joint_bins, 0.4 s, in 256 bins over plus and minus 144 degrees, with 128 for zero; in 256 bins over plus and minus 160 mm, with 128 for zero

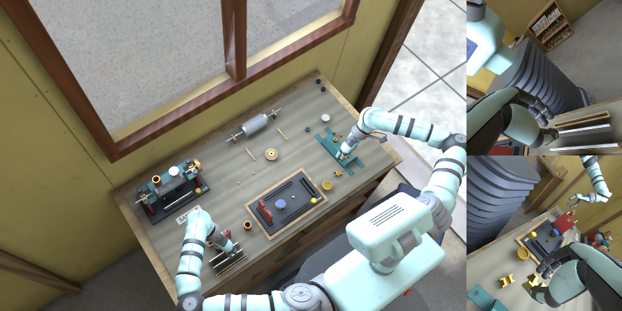R joints 40 77 -42 103 136 -78 -46, 411 -288 134, 0 0 -100, -3 100 0, 19, tips 12 24 104, 20 56 105, 6 56 104. L joints 62 76 -69 102 155 -109 -81, 362 302 134, 0 0 -100, 87 50 0, 13, tips 12 -26 105, 20 -52 106, 5 -51 105. Torso joints 277. Base. Camera 45 435 1609, 37 -22 -90, -55 -83 -3

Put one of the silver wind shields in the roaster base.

128 128 128 128 128 128 128 62 128 128 128 128 128 128 128 128 128 127 121 126 127 122 119 119 38 128 128 128 128 128 128 128 128 128 128 128 128 128
